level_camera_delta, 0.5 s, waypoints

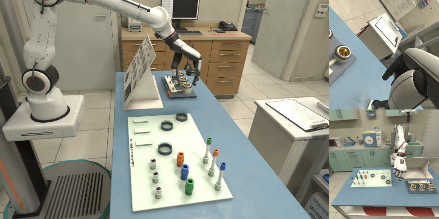R 114 400 912, 2 97 -23, 97 4 23, 37, tips 21 26 177, 22 108 178, 9 61 106, -14 57 93, -31 55 85. Base. Camera 541, 2 52 86, 100 -4 0

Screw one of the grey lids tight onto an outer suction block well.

R490510430517468504501t500500500i500501500m500500499r501500499l501501499 B500500500
